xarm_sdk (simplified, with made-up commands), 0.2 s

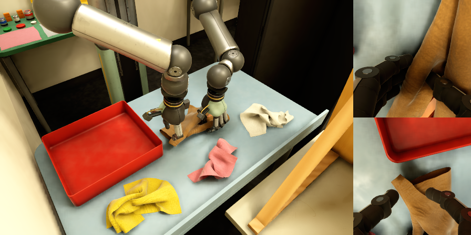R 504 -127 88, -14 0 -99, -98 14 13, 34, tips 0 -27 145, 23 102 129, 0 25 146, -23 102 129. L 521 47 24, -5 0 -100, -98 -18 5, 25, tips 0 27 145, 23 -8 148, 0 -16 147, -23 -23 147. Base. Camera 974 -440 714, -58 41 -70, 60 80 -2
right.set_servo_cartesian([504.0, -127.4, 88.2, 172.3, -1.1, -97.8])
right.set_gripper_position(229)
right.move_thumb(0.0, -26.6, 144.9)
right.move_index(23.0, 102.2, 129.4)
right.move_middle(0.0, 25.1, 146.3)
right.move_ring(-23.0, 102.2, 129.4)
left.set_servo_cartesian([521.4, 47.2, 23.9, 177.2, 0.4, -79.7])
left.set_gripper_position(169)
left.move_thumb(0.0, 26.7, 145.2)
left.move_index(23.0, -7.5, 148.2)
left.move_middle(0.0, -16.0, 147.4)
left.move_ring(-23.0, -22.9, 146.9)
base.move(0.0, 0.0, 0.0)

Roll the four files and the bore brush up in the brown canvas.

right.set_servo_cartesian([507.2, -125.9, 84.2, 172.2, -1.1, -96.8])
right.set_gripper_position(231)
right.move_thumb(0.0, -26.4, 145.0)
right.move_index(23.0, 102.1, 129.5)
right.move_middle(0.0, 25.4, 146.1)
right.move_ring(-23.0, 102.1, 129.5)
left.set_servo_cartesian([520.7, 47.1, 22.6, 177.2, 0.4, -79.7])
left.set_gripper_position(63)
left.move_thumb(0.0, 14.7, 141.2)
left.move_index(23.0, 0.5, 144.2)
left.move_middle(0.0, -8.0, 144.4)
left.move_ring(-23.0, -15.9, 144.9)
base.move(0.0, 0.1, 0.0)
